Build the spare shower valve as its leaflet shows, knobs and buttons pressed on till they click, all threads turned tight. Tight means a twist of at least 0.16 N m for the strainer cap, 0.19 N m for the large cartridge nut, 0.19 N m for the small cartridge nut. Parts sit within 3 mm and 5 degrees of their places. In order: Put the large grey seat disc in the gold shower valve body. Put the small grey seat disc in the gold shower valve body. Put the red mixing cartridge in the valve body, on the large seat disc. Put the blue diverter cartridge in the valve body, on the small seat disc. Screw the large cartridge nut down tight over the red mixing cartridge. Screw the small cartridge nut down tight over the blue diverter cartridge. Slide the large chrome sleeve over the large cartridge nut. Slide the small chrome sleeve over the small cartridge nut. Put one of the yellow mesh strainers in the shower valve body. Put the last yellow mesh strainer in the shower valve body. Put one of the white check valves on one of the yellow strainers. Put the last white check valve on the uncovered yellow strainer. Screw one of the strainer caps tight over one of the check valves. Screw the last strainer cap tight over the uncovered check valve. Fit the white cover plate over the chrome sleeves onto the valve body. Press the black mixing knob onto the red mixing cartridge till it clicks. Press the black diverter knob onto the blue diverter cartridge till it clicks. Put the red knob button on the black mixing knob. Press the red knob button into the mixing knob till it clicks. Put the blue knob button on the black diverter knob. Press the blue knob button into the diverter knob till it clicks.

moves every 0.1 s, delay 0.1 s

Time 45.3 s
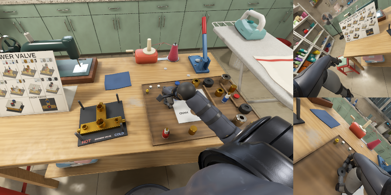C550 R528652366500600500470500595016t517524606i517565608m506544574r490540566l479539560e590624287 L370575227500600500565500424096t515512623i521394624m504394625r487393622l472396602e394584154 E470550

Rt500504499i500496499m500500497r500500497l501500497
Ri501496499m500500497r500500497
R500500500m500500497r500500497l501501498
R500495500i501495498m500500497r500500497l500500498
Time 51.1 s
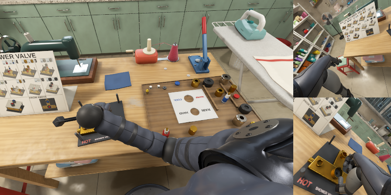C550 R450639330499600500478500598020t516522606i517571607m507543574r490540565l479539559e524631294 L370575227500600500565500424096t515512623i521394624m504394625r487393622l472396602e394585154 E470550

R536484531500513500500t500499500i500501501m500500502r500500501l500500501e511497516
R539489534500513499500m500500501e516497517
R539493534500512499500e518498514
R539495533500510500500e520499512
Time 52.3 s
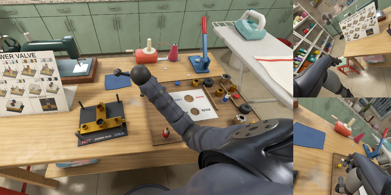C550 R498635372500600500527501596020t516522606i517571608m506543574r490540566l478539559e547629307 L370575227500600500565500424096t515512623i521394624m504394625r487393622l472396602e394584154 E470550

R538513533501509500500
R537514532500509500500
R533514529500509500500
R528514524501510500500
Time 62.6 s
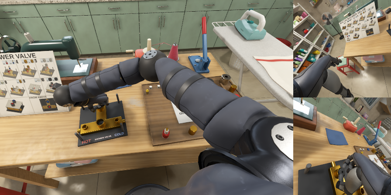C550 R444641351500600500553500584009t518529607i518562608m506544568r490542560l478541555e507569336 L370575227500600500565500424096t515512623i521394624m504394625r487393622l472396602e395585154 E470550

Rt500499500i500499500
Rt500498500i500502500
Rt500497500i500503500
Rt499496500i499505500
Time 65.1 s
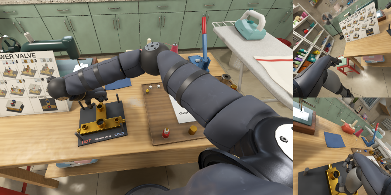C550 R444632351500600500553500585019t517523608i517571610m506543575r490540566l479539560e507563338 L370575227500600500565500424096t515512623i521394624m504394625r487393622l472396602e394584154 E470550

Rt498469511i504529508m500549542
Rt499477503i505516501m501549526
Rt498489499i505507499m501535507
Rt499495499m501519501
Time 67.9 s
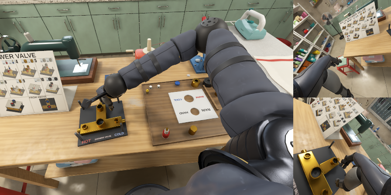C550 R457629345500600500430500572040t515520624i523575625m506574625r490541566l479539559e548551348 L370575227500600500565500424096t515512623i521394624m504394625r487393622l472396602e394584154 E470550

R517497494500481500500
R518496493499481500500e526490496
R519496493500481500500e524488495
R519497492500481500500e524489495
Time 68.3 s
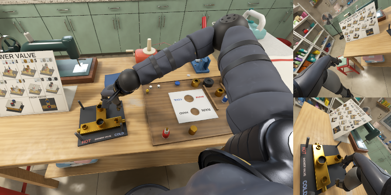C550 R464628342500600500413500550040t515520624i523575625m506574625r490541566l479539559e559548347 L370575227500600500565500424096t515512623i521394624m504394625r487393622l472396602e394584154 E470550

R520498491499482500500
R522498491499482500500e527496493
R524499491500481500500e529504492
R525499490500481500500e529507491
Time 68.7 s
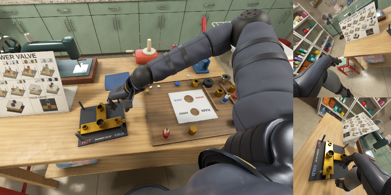C550 R473627339500600500403500523040t515520624i523575625m506574625r490541566l479539559e570546344 L370576227500600500565499424096t515512623i521394624m504394625r487393622l472396602e395585154 E470550

R526500490500481500500e530510489
R527500489500481500500e529508488
R528499489500481499500
R529498488500481499500
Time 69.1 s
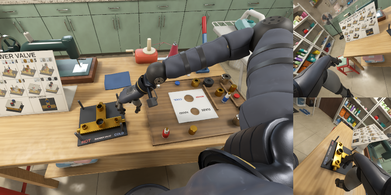C550 R485626334499600500400499495040t515520624i523575625m506574625r490541566l479539559e583548339 L370575227500600500565500424096t515512623i521394624m504394625r487393622l472396602e394584154 E470550

R531499487500480500500
R532499487499480500500
R534500487499481500500
R535500486500481499500
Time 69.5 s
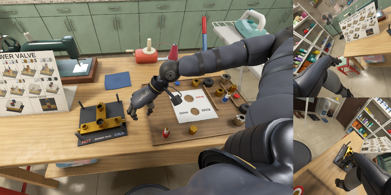C550 R498626329499600500406499467040t515520624i523575625m506574625r490541566l479539559e594551333 L370575227500600500565500424096t515512623i521394624m504394625r487393622l472396602e394584154 E470550

R536500485500481499500
R538500484500480499500
R538500485500481500500
R530500489500483500500
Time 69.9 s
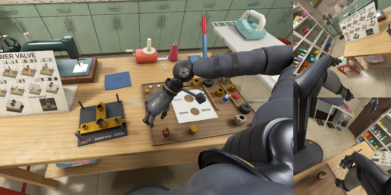C550 R514625322499600500419500442040t515520624i523575625m506574625r490541566l479539559e606555324 L370575227500600500565500424096t515512623i521394624m504394625r487393622l472396602e394584154 E470550

R520500493500485499500
R510501497500491498500
hold
hold
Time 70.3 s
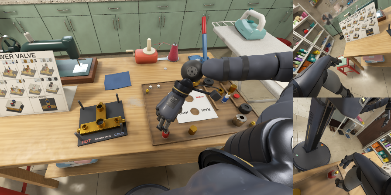C550 R523625319499600500432500427040t515520624i523575625m506574625r490541566l479539559e610556319 L370575227500600500565500424096t515512623i521394624m504394625r487393622l472396602e394584154 E470550

hold
hold
R498510497
R496521495
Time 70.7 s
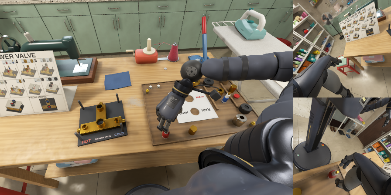C550 R523626319500600500432500426040t515520624i523575625m506574625r490541566l479539559e610556319 L370575227500600500565500424096t515512623i521394624m504394625r487393622l472396602e394584154 E470550

R497526496
R499524499
R500519500
R500515500
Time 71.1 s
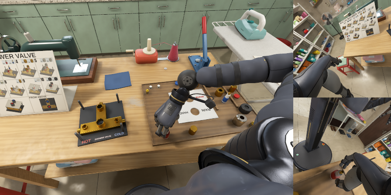C550 R522635317500600500432500426040t515520624i523575625m506574625r490541566l479539559e607558322 L370575227500600500565500424096t515512623i521394624m504394625r487393622l472396602e394584154 E470550

R500511500
R500507500
R500503500
hold
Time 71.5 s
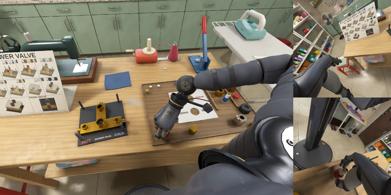C550 R522641317500600500432500426040t515520624i523575625m506574625r490541566l479539559e605559324 L370575227500600500565500424096t515512623i521394624m504394625r487393622l472396602e394584154 E470550

hold
R500501500t500504500i500496500m500496500
Rt500505500
Ri500496500m500495500
Rt500504500i500496500m500496500
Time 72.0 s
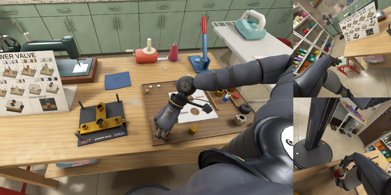C550 R522641317500600500432500426036t515522624i523572625m506572625r490541566l479539559e605559324 L370575227500600500565500424096t515512623i521394624m504394625r487393622l472396602e394584154 E470550

Rt500504500i500496500m500496500
Rt500504500i500496500m500496500
Rt499499500i500496500m500495500
Rt499501500i501500500m500499500
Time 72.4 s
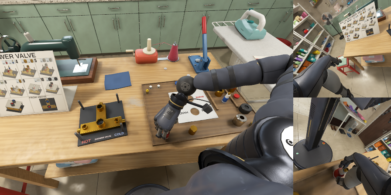C550 R522641317500600500432500426026t516526625i524567625m506567625r490541566l479539559e605559324 L370575227500600500565500424096t515512623i521394624m504394625r487393622l472396602e394584154 E470550

Rt500508498i500498499m500498499r500500499l500500499
Rt501516496i499495499m500496498r500500497l500500497
Rt502519495i499493498m500493497l501500497
Rt501517495i499492498m500492497r500500497
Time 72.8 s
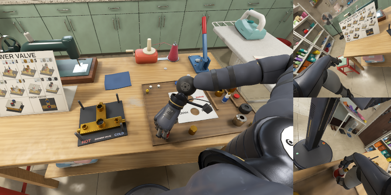C550 R522641317500600500432500426025t515527624i524566625m506566625r491541566l479539559e605559324 L370575227500600500565500424096t515512623i521394624m504394625r487393622l472396602e394584154 E470550

R499499500i499491498m499491497r499500497l501501498
R499492500l500500498
R496482500r500500497l500500498
R483475503l500500498
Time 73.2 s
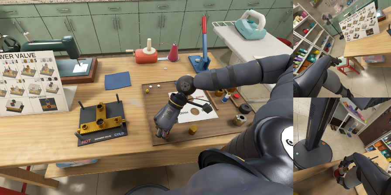C550 R522641317500600500432500426023t515529624i524566625m506566625r490540562l479540556e605559324 L370575227500600500565500424096t515512623i521394624m504394625r487393622l472396602e394584154 E470550

R469472505r500501497l500501498
R458474507e466487528
R454477508r500501498l500501498
R453480508
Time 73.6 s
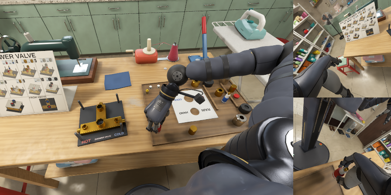C550 R510629319500600500432500426022t515529624i524566625m505566625r490541558l479541553e597555331 L370575227500600500565500424096t515512623i521394624m504394625r487393622l472396602e394584154 E470550

R453482508i498491497r500501498
R452485508
R450489508e452492518
R449495508e450494516
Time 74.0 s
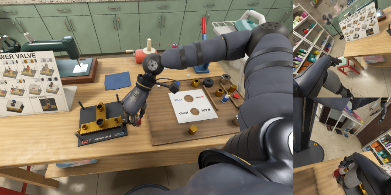C550 R489621323500600500432500426022t515528624i524566625m505565625r490542556l478541551e578551342 L370575227500600500565500424096t515512623i521394624m504394625r487393622l472396602e394585154 E470550

R450500508e452498512
R450505508e450505509
R452510508e452509506
R457511507e457509503 Le500499500
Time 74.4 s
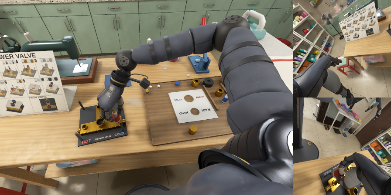C550 R467621326501600500432500426022t515528624i524566625m505565625r490542556l478541551e556551347 L370575227500600500565500424096t515512623i521394624m504394625r487393622l472396602e394584154 E470550

R464513506e464511500
R474512505e474510499
R482507504
R492504502
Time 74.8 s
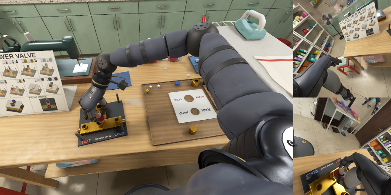C550 R451626329501600500432500426022t515528624i524566625m505565625r490542556l478541551e540555348 L370575227500600500565500424096t515512623i521394624m504394625r487393622l472396602e395584154 E470550

hold
hold
hold
hold
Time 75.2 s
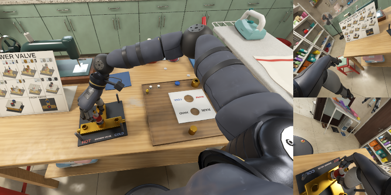C550 R448627329500600500432500426022t515528624i524566625m505565625r490542556l478541551e538556348 L370575227500600500565500424096t515512623i521394624m504394625r487393622l472396602e394584154 E470550

R500504500
R500509499
R500513499
R500515500
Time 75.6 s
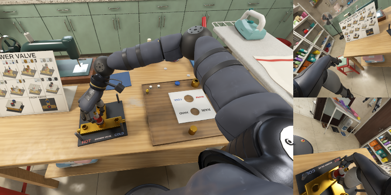C550 R448629329500600500432500426022t515528624i524566625m505565625r490542556l478541551e537557348 L370575227500600500565500424096t515512623i521394624m504394625r487393622l472396602e394584154 E470550

R500512500
R500507500
hold
hold
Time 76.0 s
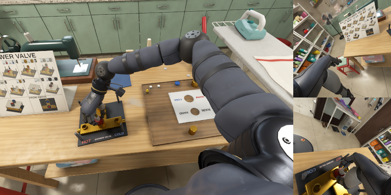C550 R448634329500600500432500426022t515528624i524566625m505565625r490542556l478541551e537560347 L370575227500600500565500424096t515512623i521394624m504394625r487393622l472396602e394584154 E470550

R500500500
hold
Rt500512497i499494498m501494498r500501500
R500501500t500504499i500498499m500498499
Rt500499500i500501500m500501500r500499500
Rt500498500i500502500m499502500r500499500
Rt500497500i500503500m500503500
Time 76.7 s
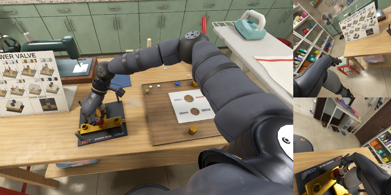C550 R448634329500600500432500426025t515527624i524567625m506566625r490542556l478541551e537560347 L370575227500600500565500424096t515512623i521394624m504394625r487393622l472396602e394584154 E470550

Rt500496500i500504500m500504500
Rt500496500i500504500m500505500r500500503l500500503
Rm501503500r500499504l500499503
Rm501502500r500499507l500498506
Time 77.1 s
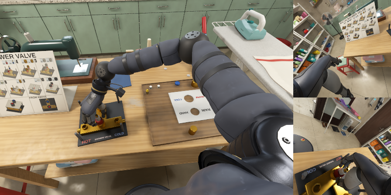C550 R448634329500600500432500426033t515523624i524571625m505571625r490542557l478541552e537560347 L370575227500600500565500424096t515512623i521394624m504394625r487393622l472396602e394584154 E470550

hold
Rr500500504l500500503
R500498500t500501500i500501500r500500503l501500503
R500489500t500506499i500499500m500497499r500500501l501500501
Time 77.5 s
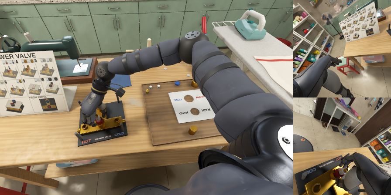C550 R448634329500600500432500426036t515521624i524572625m506573625r491541564l478539558e537560347 L370575227500600500565500424096t515512623i521394624m504394625r487393622l472396602e394584154 E470550

R501477500t500501500m500498500r500500501l501500501e504485501
R501467500500502500500t500504499m500498499e506478500
R505464501500504500500t500498501m500500501e511477500 Le499501501
R522473505500504500500e527482501
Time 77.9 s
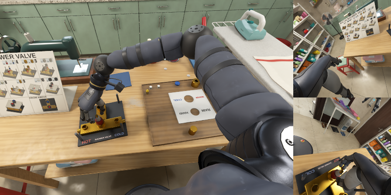C550 R448625329500600500431500427031t515525624i524571625m506570625r491541566l479539559e538554348 L370575227500600500565500424096t515512623i521394624m504394625r487393622l472396602e394584154 E470550

R539483510500504500500e544486500
R550496511499505500500e551497498
R552500512499505500500e552501495
R551503513500504500500e552500491
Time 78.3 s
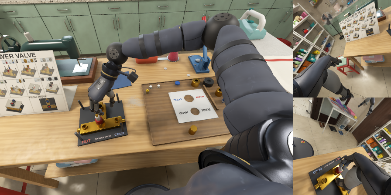C550 R460617332500600500427500431033t515523625i524571625m506571626r491541566l479539559e555549347 L370575227500600500565499424096t515512623i521394624m504394625r487393622l472396602e394584154 E470550

R551504512500504499500
R551503512500505499500
R551503512500505499500
R552503512499504500500e546504478
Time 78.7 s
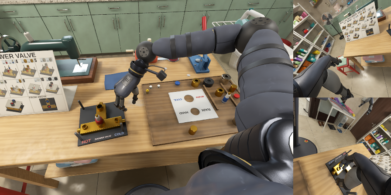C550 R485618338499600501422500438033t515523625i524571625m506571626r491541566l479539559e578550342 L370575227500600500565500424096t515512623i521394624m504394625r487393622l472396602e394584154 E470550

R552503512499504500500
R551503512500504499500
R551503512500504499500
R551503512500505499500
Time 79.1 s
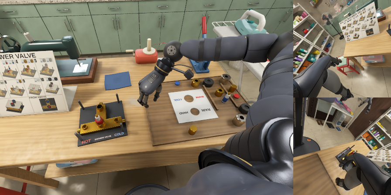C550 R508620343499600500418499443033t515523625i524571625m506571626r491541566l479539559e597553331 L370575227500600500565500424096t515512623i521394624m504394625r487393622l472396602e394585154 E470550

R551503512500505499500
R551503513500504500500
R551503513500504500500
R551503512500505499500
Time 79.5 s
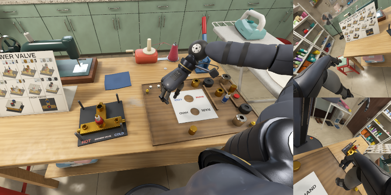C550 R530621349499600500414499449033t515523625i524571625m506571626r491541566l479539559e611557318 L370575227500600500565500424096t515512623i521394624m504394625r487393622l472396602e394585154 E470550

R551503512500504499500
R551503512500502499500
R551504512
R551504513
